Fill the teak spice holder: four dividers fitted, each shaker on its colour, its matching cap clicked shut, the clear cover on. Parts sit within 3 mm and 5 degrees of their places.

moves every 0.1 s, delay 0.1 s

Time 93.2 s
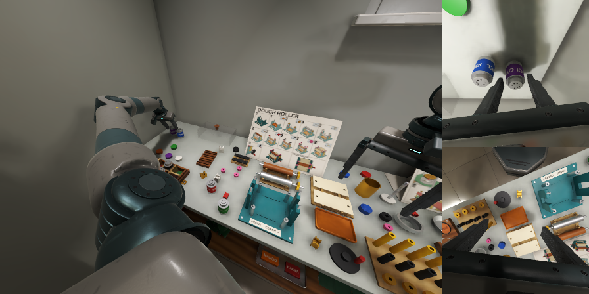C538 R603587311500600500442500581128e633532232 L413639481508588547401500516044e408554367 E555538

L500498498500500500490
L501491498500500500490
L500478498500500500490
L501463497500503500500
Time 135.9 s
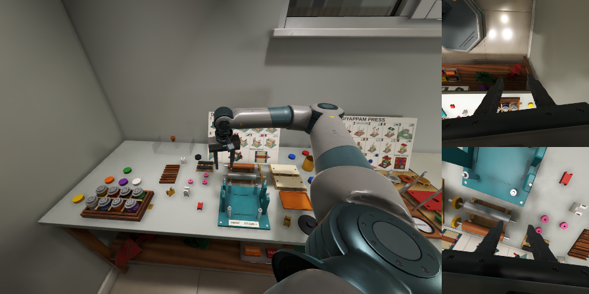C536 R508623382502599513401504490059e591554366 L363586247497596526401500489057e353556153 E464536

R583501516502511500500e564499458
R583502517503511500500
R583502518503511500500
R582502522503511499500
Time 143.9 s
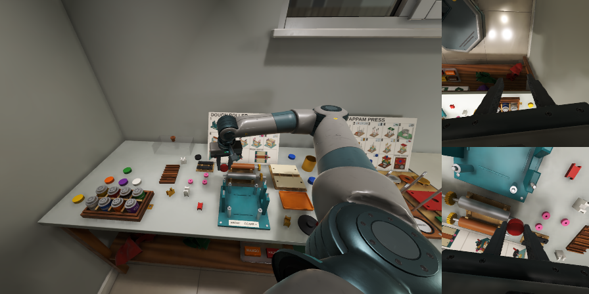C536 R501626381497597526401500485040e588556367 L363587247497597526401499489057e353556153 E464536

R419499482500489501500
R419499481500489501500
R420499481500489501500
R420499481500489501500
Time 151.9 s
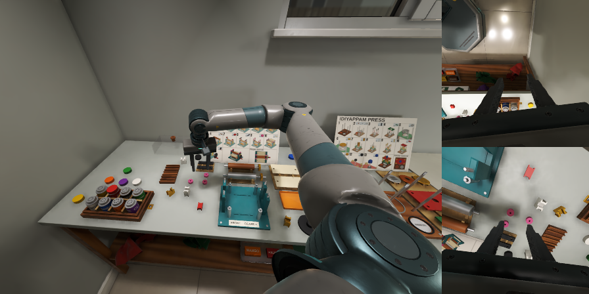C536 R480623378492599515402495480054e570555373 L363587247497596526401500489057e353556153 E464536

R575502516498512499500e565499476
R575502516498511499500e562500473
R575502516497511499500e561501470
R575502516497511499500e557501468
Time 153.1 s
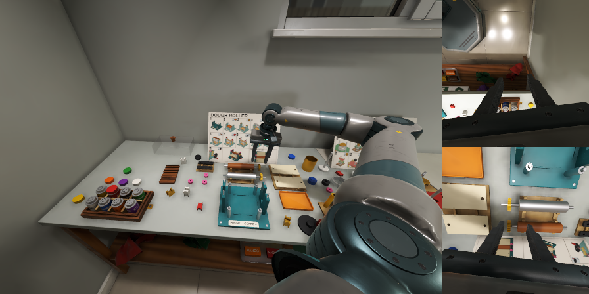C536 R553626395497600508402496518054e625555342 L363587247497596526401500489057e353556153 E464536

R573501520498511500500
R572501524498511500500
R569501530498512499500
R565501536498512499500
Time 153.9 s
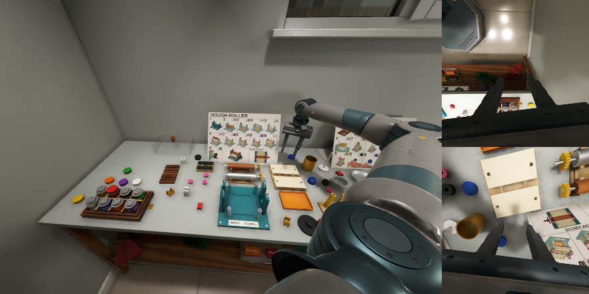C536 R597627415498600502409498542054e631555335 L363587247497596526401500489057e352556153 E464536

R542516543499510498500
R531526532499509498500e470506530
R518531520500506498500
R509530510501504499500
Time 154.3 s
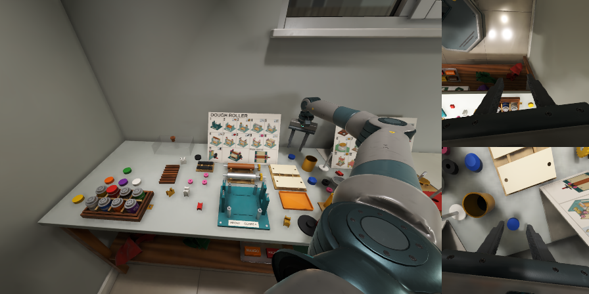C536 R611632430499600499415499552054e621557346 L363587247497596526401499489057e352556153 E464536

R503522503501502499500
hold
hold
hold
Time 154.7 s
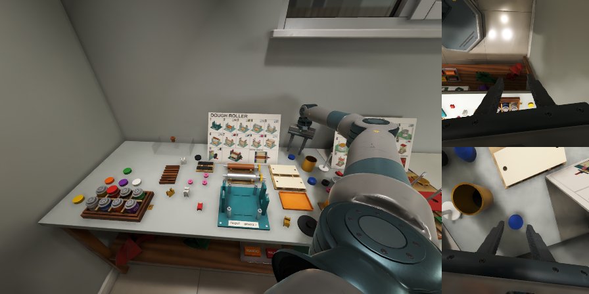C536 R614641432500600499417500555054e617559349 L363587247497596526401499489057e352556153 E464536

hold
hold
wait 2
R498498499
hold
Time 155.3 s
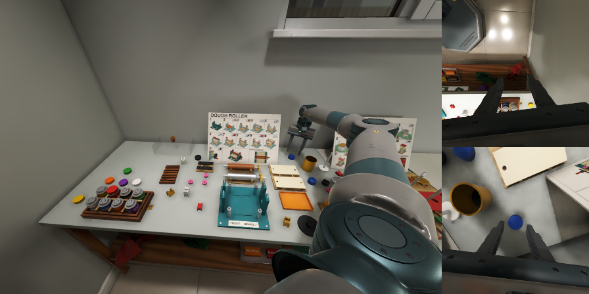C536 R614641432500600500417500556054e617560349 L363587247497597526401500489057e352556153 E464536

hold
hold
hold
R500506498
R500514498
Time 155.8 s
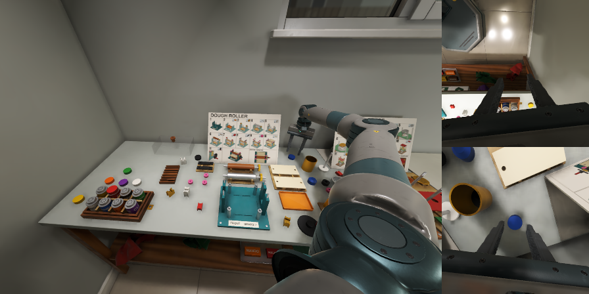C536 R613641432500600500417500556054e617560349 L363587247497597526401500489057e352556153 E464536

R500520497
R500522498
R500519499
R500515499
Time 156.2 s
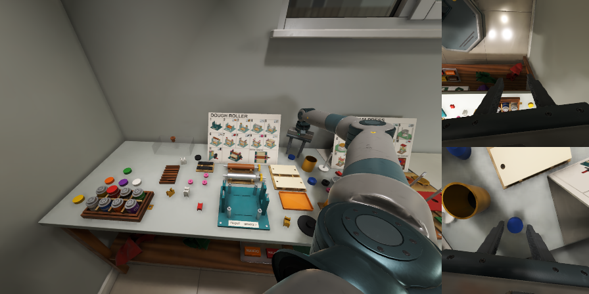C536 R613647432500600500417500555054e617561349 L363587247497597526401500489057e352556153 E464536

hold
hold
R500500498
hold
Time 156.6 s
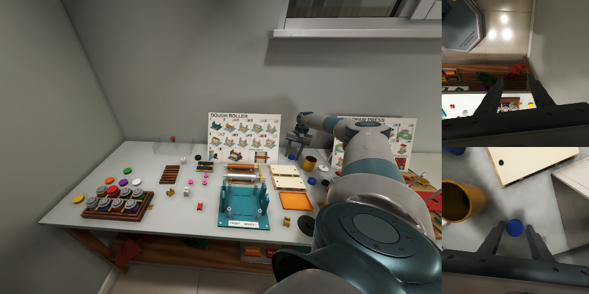C536 R613651432500600500417500555054e616562350 L363587247497597526401500489057e352556153 E464536

hold
R500499499
R500499499500500500460
R500499499500500500460
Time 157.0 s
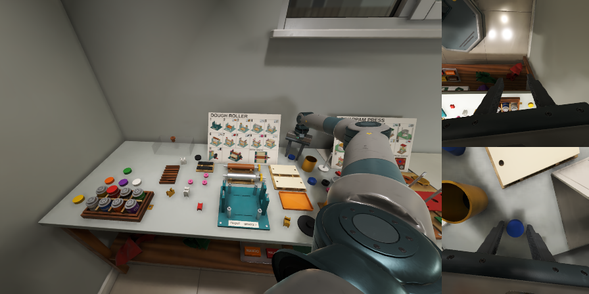C536 R613651432500600500417500556054e616562350 L363587247497597526401499489057e352556153 E464536

R500498499500500500460
R500498499500500500490
R500491499500500500490
R500478499500500500490
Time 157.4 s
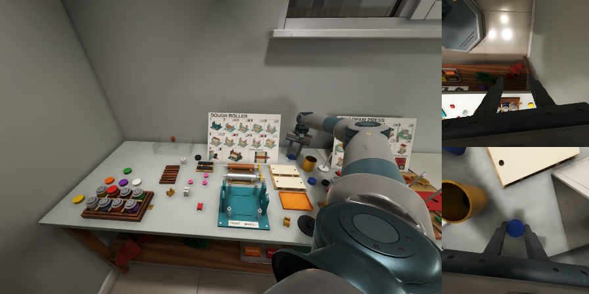C536 R613651432500600500417500555040e616562350 L363587247497597526401499489057e352556153 E464536

R498461498
R496447496501501500500
R487443490500503500500
R475446480500504500500
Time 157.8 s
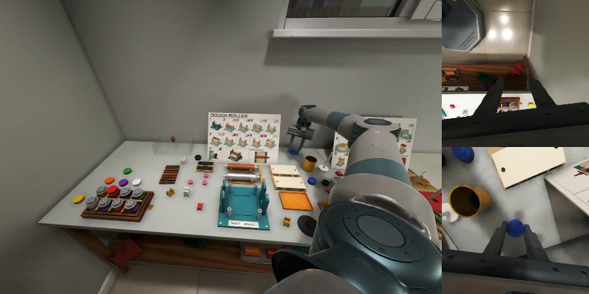C536 R612639431500600500417500556040e618560348 L363587247497597526401499489057e352556153 E464536

R461456470500504500500
R452467463499504500500
R446476458499504500500
R443481457499504501500
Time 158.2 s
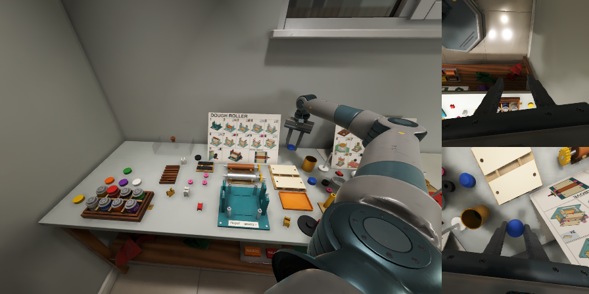C536 R600625423501600501420500560040e625556342 L363587247497597526401499489057e352556153 E464536

R442484456499504501500
R442485456499504501500
R441486455499504501500
R441486455499504501500
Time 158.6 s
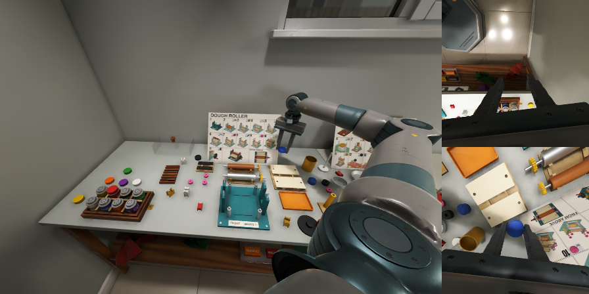C536 R582620409501600501423500563040e628555338 L363587247497597526401500489057e352556153 E464536

R441486455499504501500
R441486456499504501500
R441486456499504501500
R441486456499504501500
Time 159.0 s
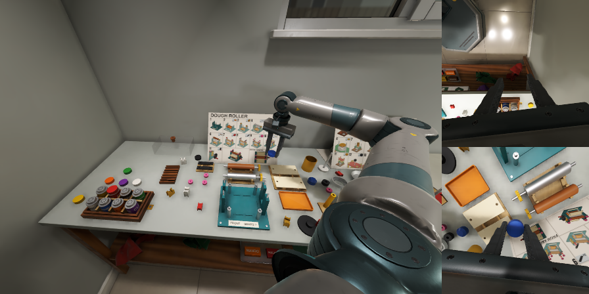C536 R563615395501600501426500567040e628555339 L363587247497597526401499489057e352556153 E464536

R441486455499504501500
R442486455498505500500
R441486455498504500500
R442486456499504500500
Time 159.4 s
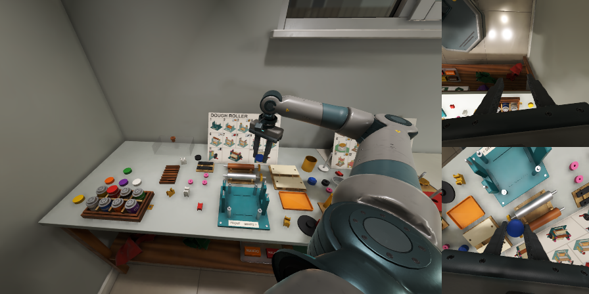C536 R544611381501600501429500571040e622555345 L363587247497597526401499489057e353556153 E464536

R441486456499504501500
R442486456499504501500
R441487457499504501500
R440490459499504500500e446471532 Le499500501
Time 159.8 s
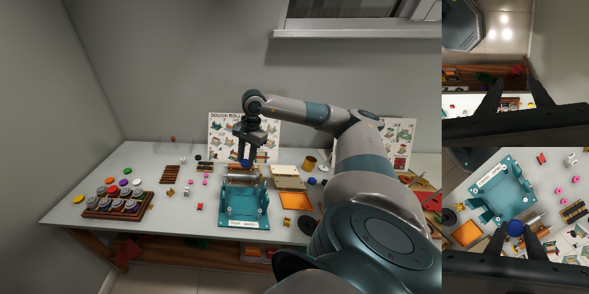C536 R525606367500600500433500574040e609556355 L363587247497597526401499489057e353556153 E464536

R438495463499504500500e442469531
R435501466500505500500e434471530
R432507470500505501500e427483528
R433513476500504501500e426494524
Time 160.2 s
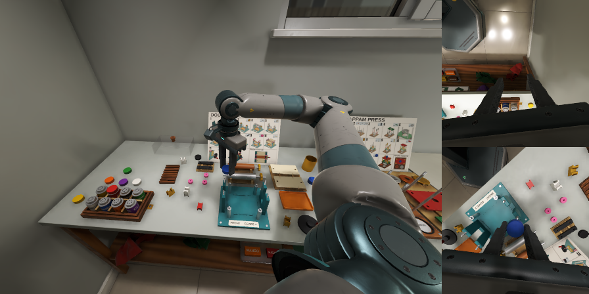C536 R504605355501600500436500577040e590548366 L363587247497597526401499489057e353556153 E464536

R433518481499504501500
R434521483499504501500
R433523485500504501500
R433523485500504501500
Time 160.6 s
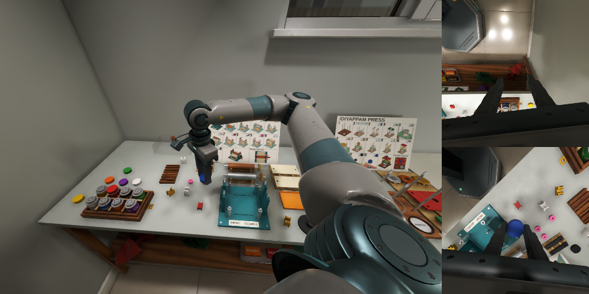C536 R482610349501600499440501580040e566547373 L363587247497597526401500489057e353556153 E464536

R433523486501504501500
R433523486501504501500e428512499
R434523486501504501500e430510495
R436522487500504502500
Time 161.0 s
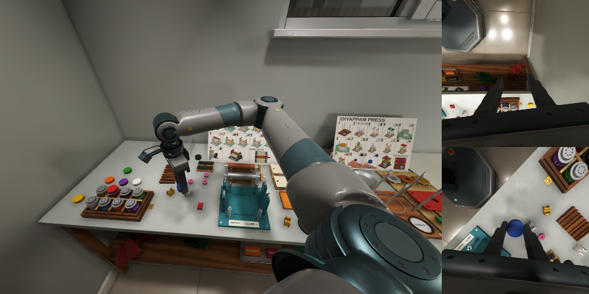C536 R460618344502600500444501583040e542551375 L363587247497597526401500489057e353556153 E464536

R441521488500504502500
R448518489
R462513492501502501500
R478507495
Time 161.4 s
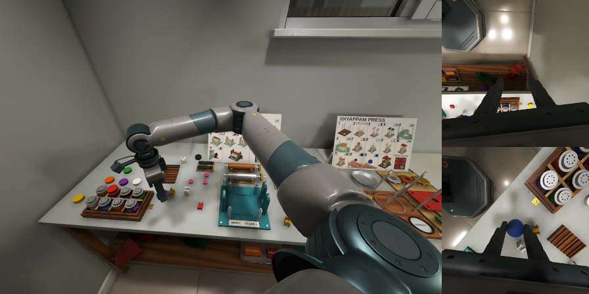C536 R441625340501600499447501585040e522554372 L363587247497597526401500489057e353556153 E464536

R491503498500501501500
hold
hold
hold
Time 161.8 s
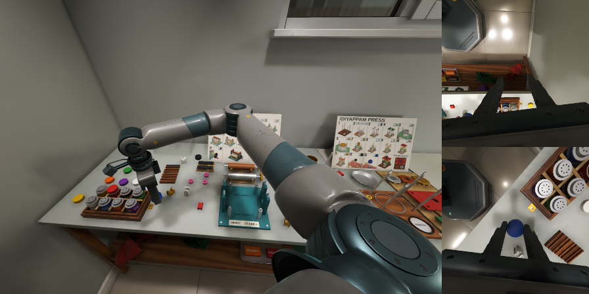C536 R437626340500600500448500586040e516556371 L363587247497596526401500489057e353556153 E464536

hold
hold
R502499500
R503499501
hold
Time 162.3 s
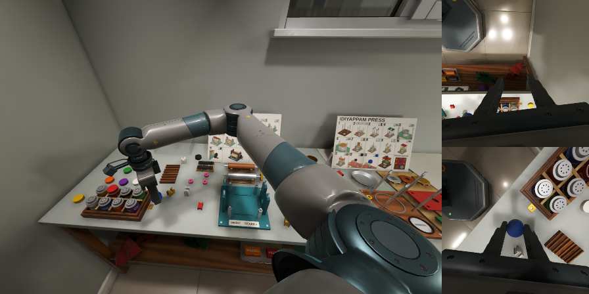C536 R437626340500600500448501586040e517556371 L363587247497596526401500489057e353556153 E464536

hold
hold
B501500501
B507503505
B518509513
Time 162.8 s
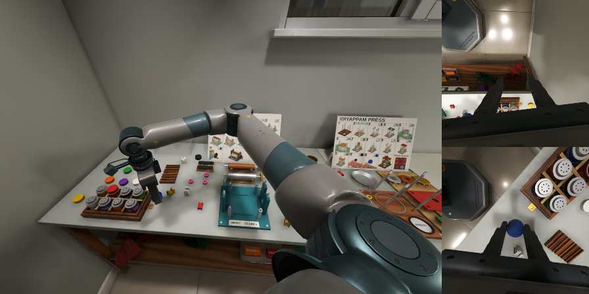C536 R438626340500600500448500586040e517556371 L363587247497596526401500489057e353556153 E464536

B530515521
B540520528
B546524532
B547525534
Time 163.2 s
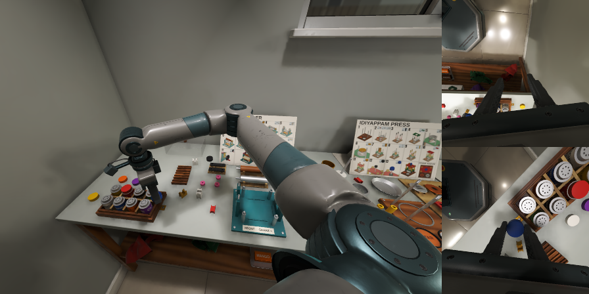C536 R437626340500600499448500586040e516556371 L362586247497597526401499489057e352556154 E464536

B544523532
B538520528
B529515521
B518508513
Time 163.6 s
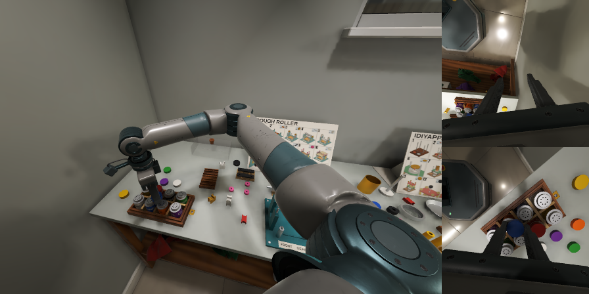C536 R438626340501600500448501586040e518556370 L364587247497597526401500489057e354556152 E464536

hold
hold
hold
hold
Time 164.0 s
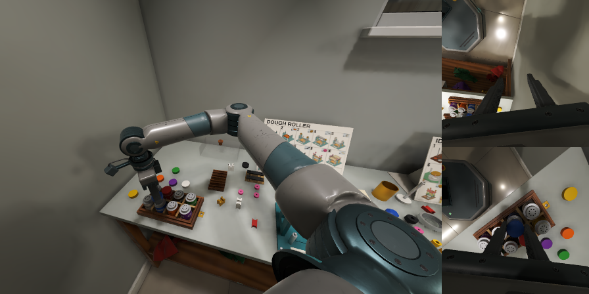C536 R438626340500600500448501586040e518556370 L364586247497596526401500489057e354556153 E464536

R498501500
hold
hold
hold
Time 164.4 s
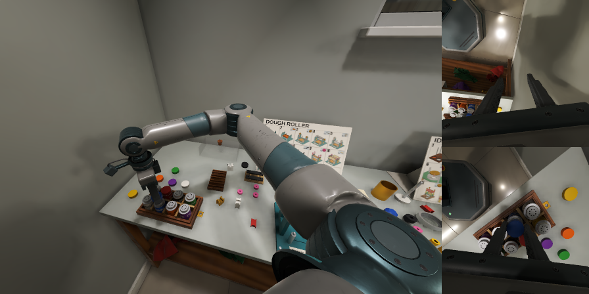C536 R438626340500600500448501586040e517556371 L363587247497597526401500489057e354556153 E464536

hold
hold
hold
R501503499
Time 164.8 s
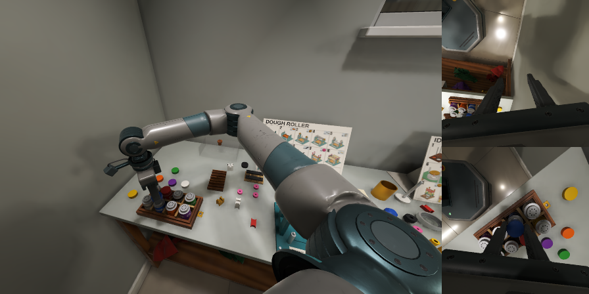C536 R438626340500600500448500586040e517556371 L363587247497596526401500489057e353556153 E464536

R501507498
R501509498
R501509499
R501509499
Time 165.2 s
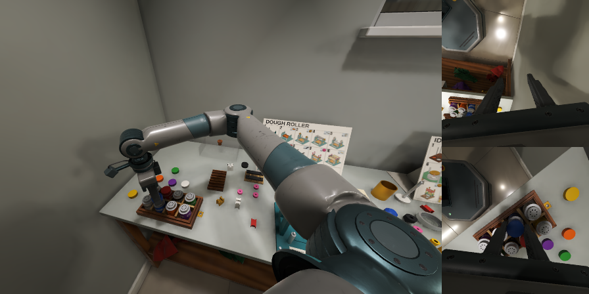C536 R438628339500600500448501586040e517557371 L363587247497596526401500489057e353556153 E464536

R501510499
R501511499
R501512500500500501500
R501512500
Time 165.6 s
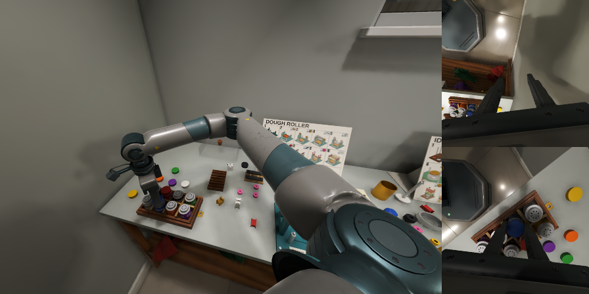C536 R437632339500600500448501586040e516559370 L363587247497596526401500489057e353556153 E464536

R502512500
R502509500
R502510500
hold
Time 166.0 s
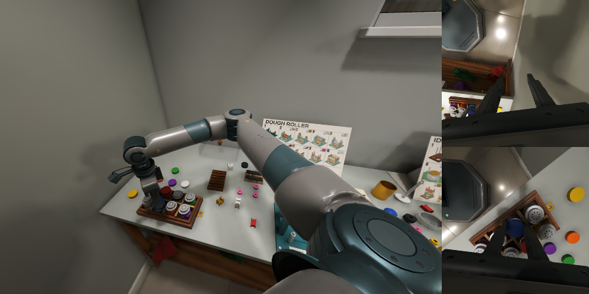C536 R437634340499600500448500586040e517561371 L363587247497596526401500489057e353556153 E464536

hold
R502504500
R502500500
R502499500
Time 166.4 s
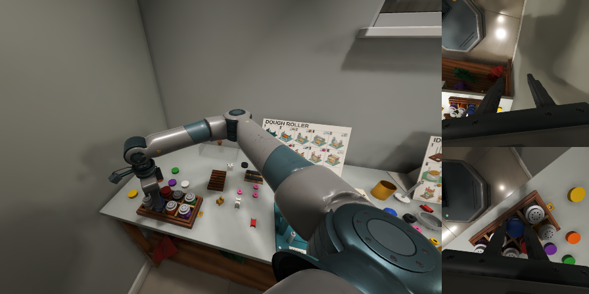C536 R437634340499600500448500586040e517561371 L363587247497596526401500489057e353556154 E464536

hold
hold
R502499500500500500514
hold
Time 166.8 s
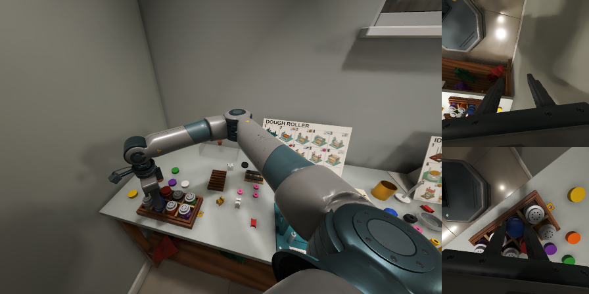C536 R437634339499600499448500586040e517561371 L363587247497596526401500489057e353556153 E464536

hold
hold
R501497499
R500486500
R496474502
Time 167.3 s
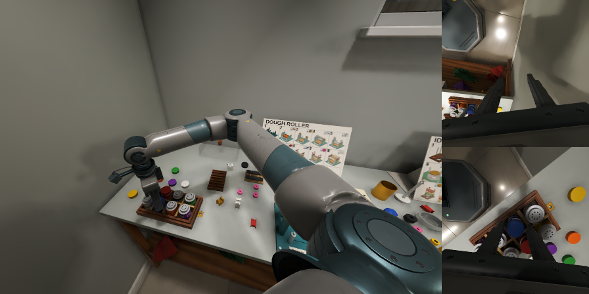C536 R438634339500600499448500586054e517561371 L363587247497596526401500489057e353556153 E464536

R482472509501497500500
R466477517501495500500
R452487524500492500500
R443495528500491500500
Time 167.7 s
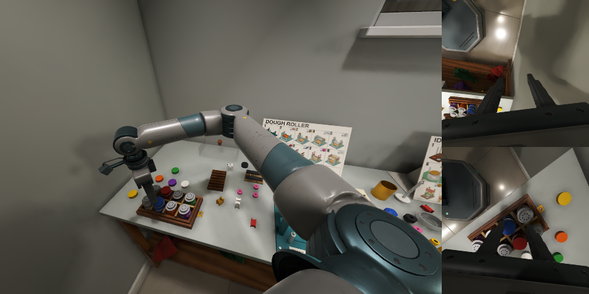C536 R430626343500600500445500584054e513557370 L363586247497596526401500489057e353556153 E464536

R440501530500490500500
R439505530501490501500
R441509530501490501500
R445514528501490501500
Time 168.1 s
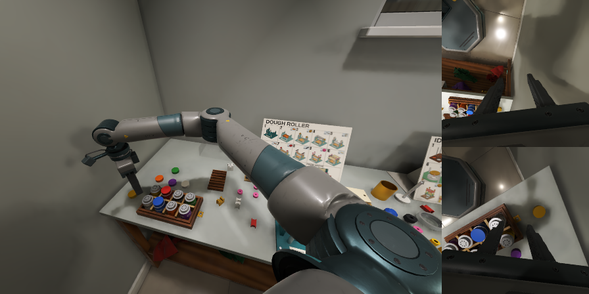C536 R411626352501600499437501577054e498557363 L363587247497597526401500489057e353556153 E464536

R457523523501491501500
R471530516501492501500
R485532509
R494528504
